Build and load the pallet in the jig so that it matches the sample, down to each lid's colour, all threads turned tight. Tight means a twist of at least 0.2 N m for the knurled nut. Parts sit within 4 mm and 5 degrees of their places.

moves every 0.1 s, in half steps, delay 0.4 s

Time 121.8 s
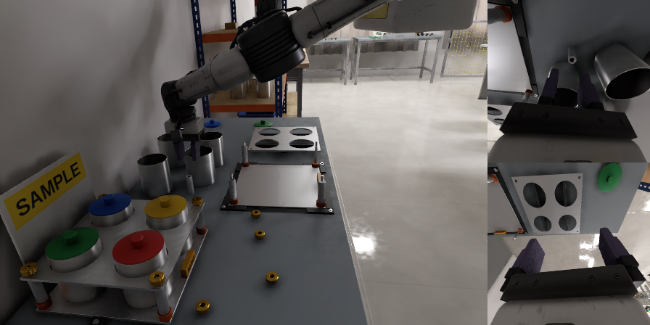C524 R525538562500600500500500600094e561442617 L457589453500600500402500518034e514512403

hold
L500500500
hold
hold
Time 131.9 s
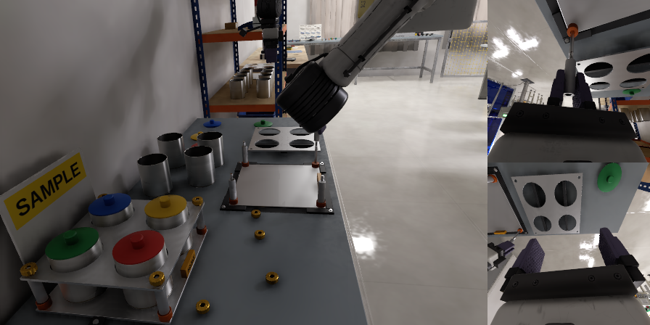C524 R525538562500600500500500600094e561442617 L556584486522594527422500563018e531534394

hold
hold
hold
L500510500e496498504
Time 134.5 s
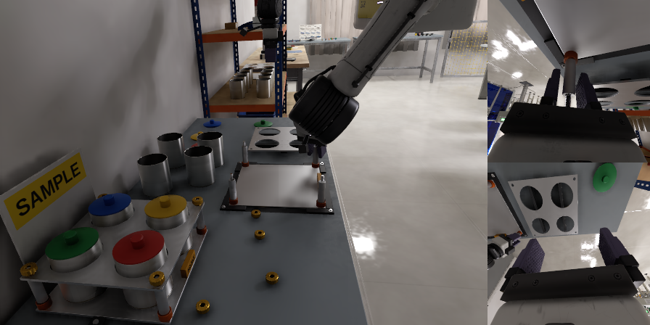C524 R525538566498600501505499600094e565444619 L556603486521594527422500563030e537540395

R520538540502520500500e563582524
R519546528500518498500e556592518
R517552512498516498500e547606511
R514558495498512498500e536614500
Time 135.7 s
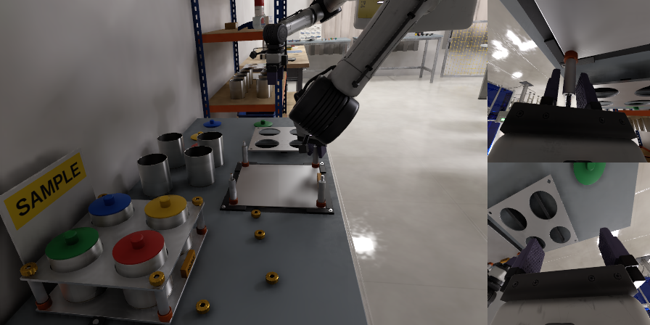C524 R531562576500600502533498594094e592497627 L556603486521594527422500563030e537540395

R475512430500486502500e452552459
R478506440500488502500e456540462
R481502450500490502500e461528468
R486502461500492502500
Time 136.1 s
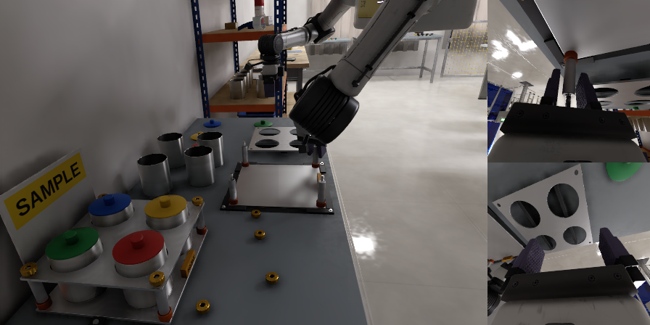C524 R526570560502600499526500597094e583516618 L556603486521594527422500563030e537540395

R491500475502494502500
hold
hold
hold
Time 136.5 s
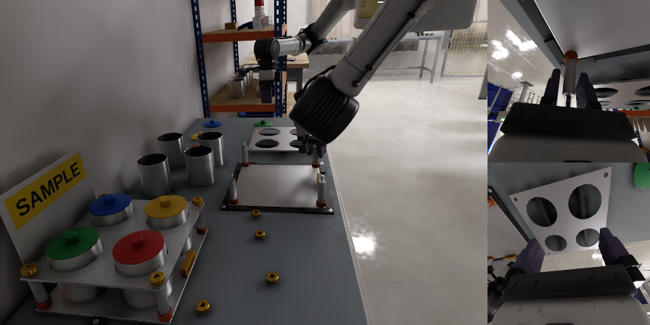C524 R521572546500600499516500599094e572526608 L556603486521594527422500563030e537540395

hold
R500502500500500500466 L500498500
R500512500 L500488500
R500528500 L500472500e488488497
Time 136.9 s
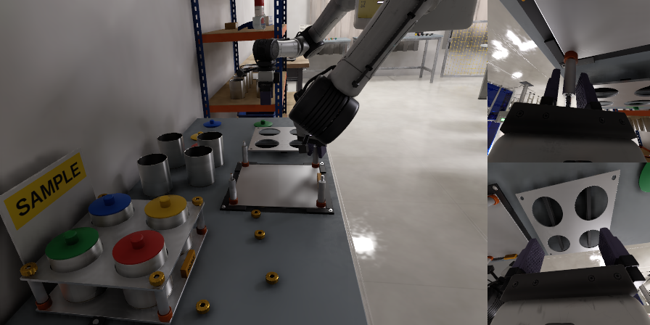C524 R520572543500600500515500599094e571527607 L556603486521594527422500563030e537540395

R502556500498500500500 L500444500e479478494
R500578498498500500500 L500420498e473472495
R502592498 L500406498e471468493
R500588498 L499408490500502500500e471466491
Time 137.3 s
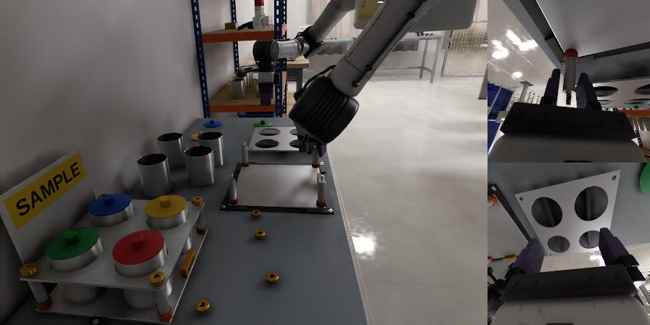C524 R520573544500600500515500599093e571527607 L556601486521594527422500563030e537540395

R500566500 L494432462498508502500
R500542500 L489462431494514503500
R502520500 L483484395492522505500
L481494373493526507500e510438397
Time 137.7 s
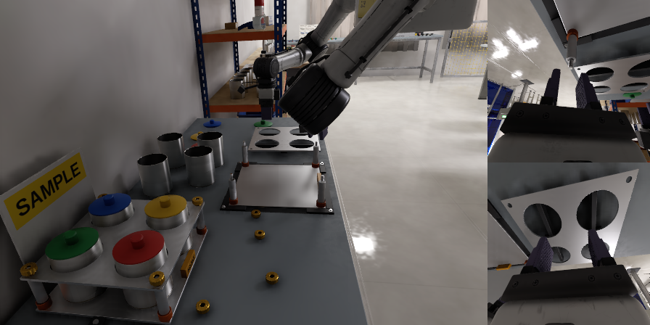C524 R520590543500600500515500599060e574532604 L556585486521594527422500563030e532535394

L480498363493528509500e521430387
L480498361493530509500e533426388
L480498361493530509500e545426391
L480498359493530509500e556424396
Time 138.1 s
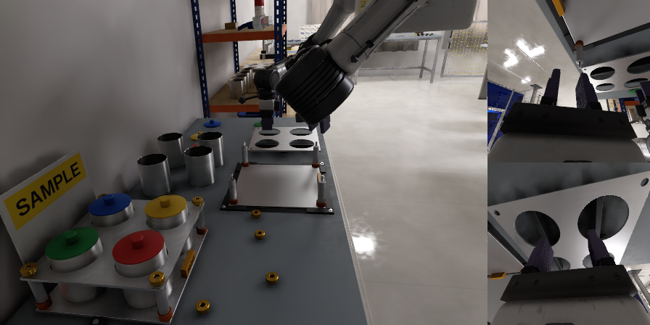C524 R520598544500600500515500599060e575535602 L554577470521595521430500571030e529526383

L478496360493530509500
L478496360493528509500
L478496361493528511500
R500500500 L478496361495530511500
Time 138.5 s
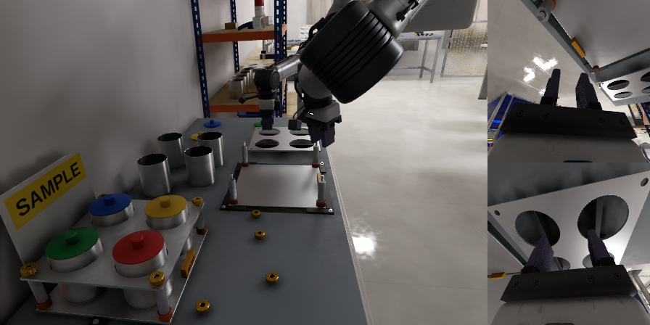C524 R520597544500600500515500599060e575535602 L550577441518598513446499584030e536511360

L478496361495530511500e600434438
L476496362495530511500e603440447
L478496363497530512500e603450462
L479498367497528512500
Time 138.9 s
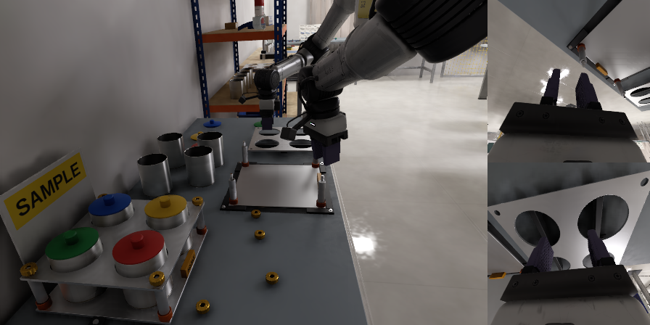C524 R520597543500600500515500599060e575535602 L545576408512599505468499595030e558493336

L482498381497526510500
L484496401499522508500
L487496433499514506500
L492498459498508504500
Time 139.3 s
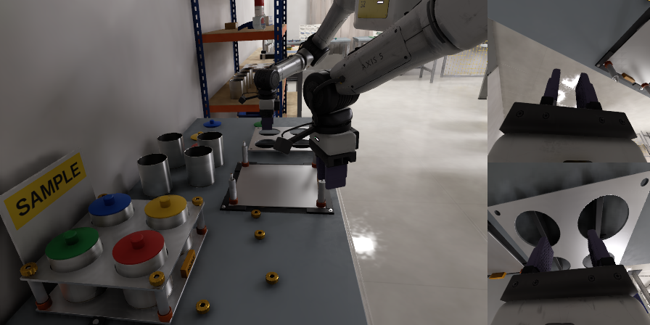C524 R520597543500600500515500599060e575535602 L540575380504600501488500599030e579482327

L496500482
L499500494500502500500
hold
hold
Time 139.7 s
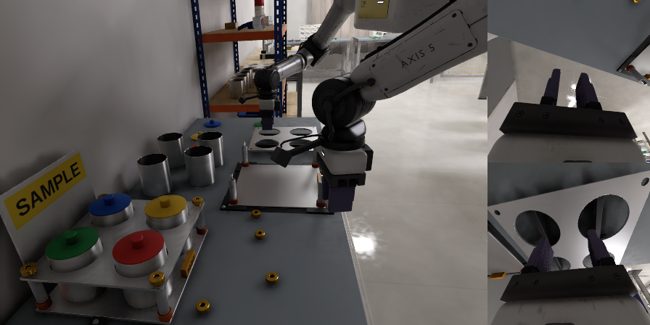C524 R520597543500600500515500599060e575535602 L538574365500600500499500600030e588479326

hold
R500516500
R500534498
R500552498
R500560500
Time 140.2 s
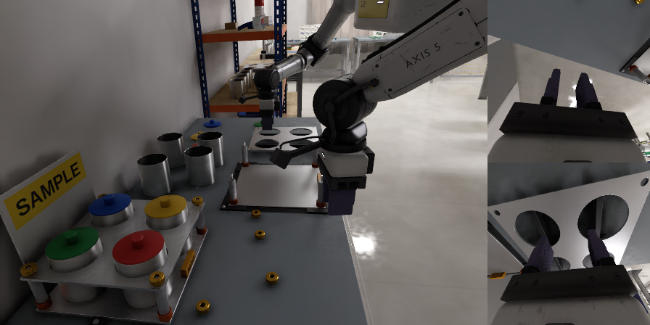C524 R520597543500600500515500599060e575535602 L537574364500600500500500600030e590478325

R500556500
R500542500
R500522500
hold
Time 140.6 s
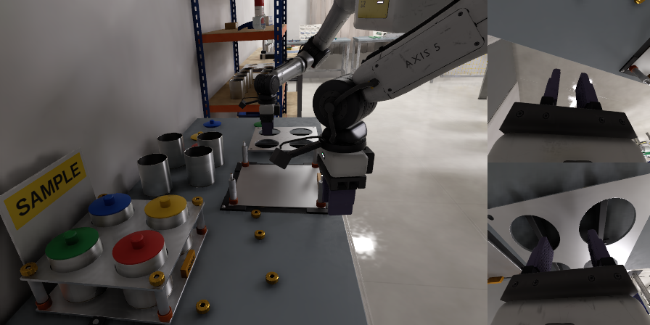C524 R520603543500600500515500599060e576537600 L537574364500600500500500600030e590478325

hold
hold
R500498500500500500460
R500500500500500500460
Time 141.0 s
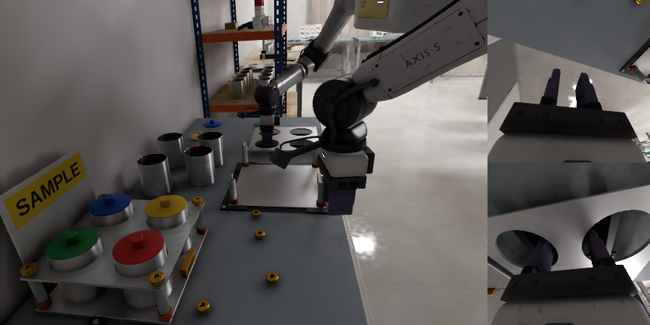C524 R520613543500600500515500599060e576540597 L537574364500600500500500600030e590478325

R500500500500500500460
R500500500500500500460
R500500500500500500460
R500500500500500500490
R500496500500500500490
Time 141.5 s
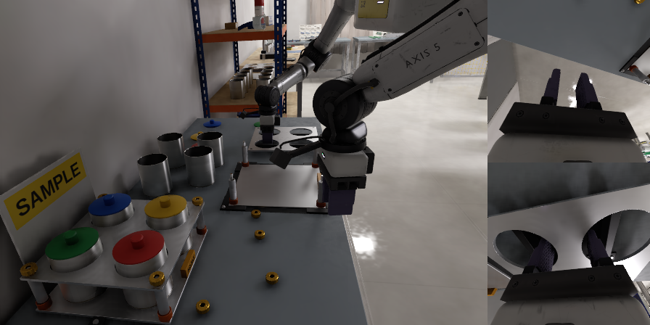C524 R520613543500600500515500599052e576540597 L537574364500600500500500600030e590478325

R500488500500500500490
R498476500
R498468500
R498468500
R500468500
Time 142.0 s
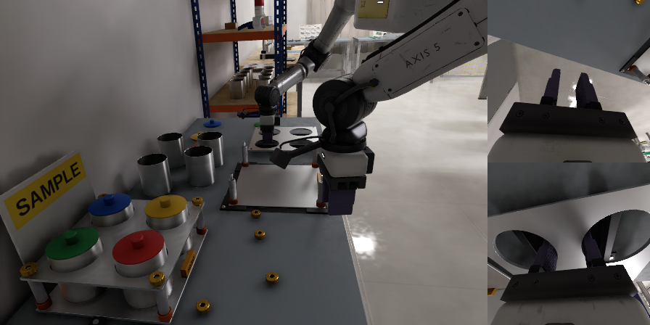C524 R520612543500600500515500599044e576540597 L537574364500600500500500600030e590478325

R500478500
R500488500
hold
hold
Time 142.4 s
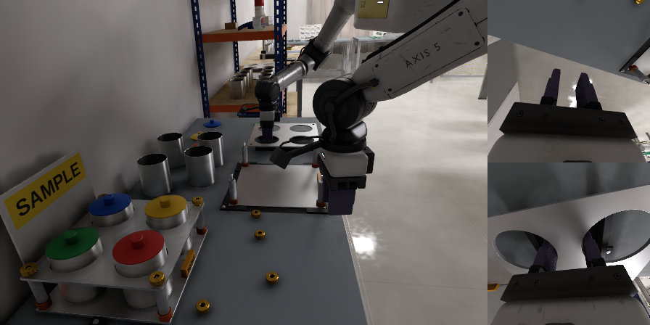C524 R520607543499600500515500599044e576538599 L537574364500600500500500600030e590478325

hold
R500484500
R500468500500500496500
R497442492e485482512
R496426478e479486506
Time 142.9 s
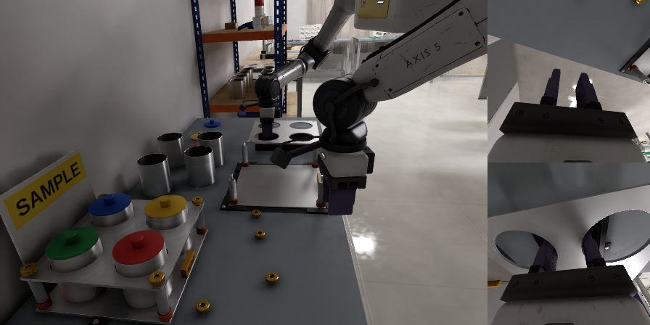C524 R520605543499600500515500599044e576538599 L537574364500600500500500600030e590478325

R489426449e466504483
R486442421e455524456
R482466399e449538433
R481486391e450544419
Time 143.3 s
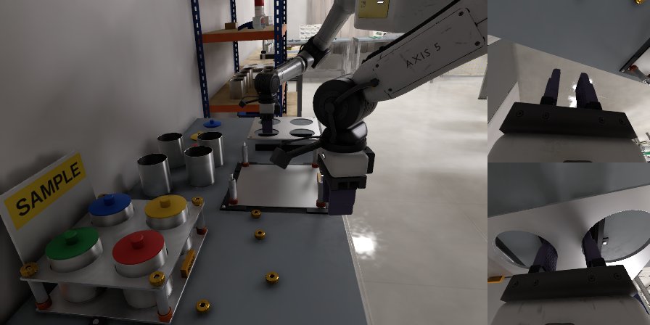C524 R520599543500600500515500599044e575536601 L537574364500600500500500600030e589478325

R481496389e451542410
R481496389e453536408
R481496391e454530406
R481496391e456524406
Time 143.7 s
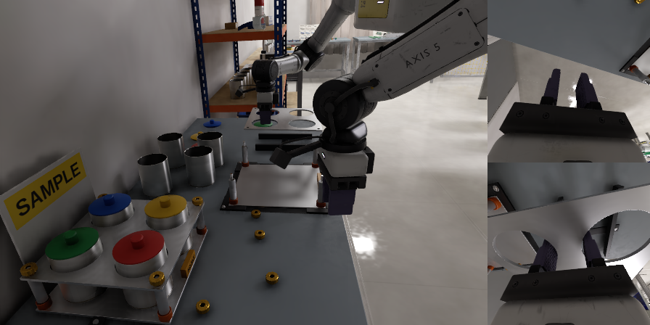C524 R517587525500600500515500599044e564542589 L537574364500600500500500600030e589478325

R481496391e458518404
R481494389e460512402
R481496389e464506401
R481496391e468500401
